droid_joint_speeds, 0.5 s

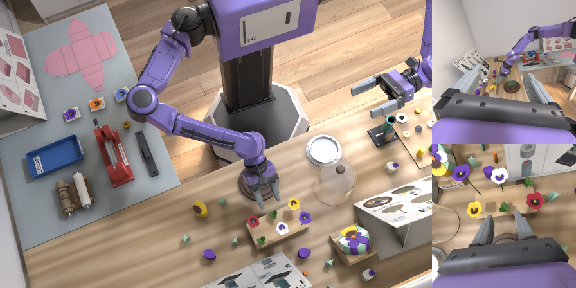R joints 89 51 76 108 31 65 49, 604 -183 890, 62 6 -78, 10 -99 0, 46. L joints 146 50 20 105 59 -71 62, 501 137 1140, 7 -100 -7, -94 -4 -34, 94. Torso joints 730. Base. Camera 1009 -376 2332, -41 6 -91, 32 94 -8

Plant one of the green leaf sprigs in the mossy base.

[-0.07, -0.11, -0.01, -0.20, 0.02, -0.10, 0.01, 0.52, 0.00, 0.00, 0.00, 0.00, 0.00, 0.00, 0.00, 0.00, 0.000, 0.000, 0.000, 0.000]
